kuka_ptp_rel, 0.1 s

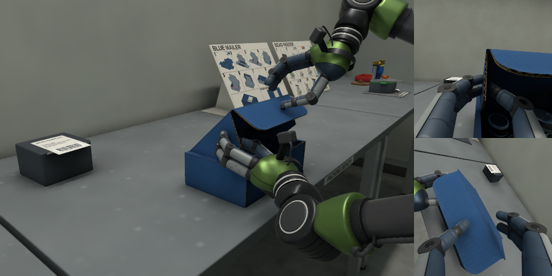R joints -8 -1 115 37 -103 20, 534 -44 195, 66 45 -60, 75 -40 53, 46, tips 0 -32 146, 12 31 147, -12 31 147. L joints -8 -6 66 135 -54 -64, 562 102 119, 96 -5 29, -4 -100 -3, 0, tips 0 8 143, 12 -5 144, -12 -6 145. Torso joints 657. Base. Camera 195 594 317, 61 -73 -30, -76 -65 1

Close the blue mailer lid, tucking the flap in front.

R: PTP_REL {A1 0.74, A2 0.93, A3 -1.72, A4 1.62, A5 -0.79, A6 0.92}
R: GRIP(46.1)
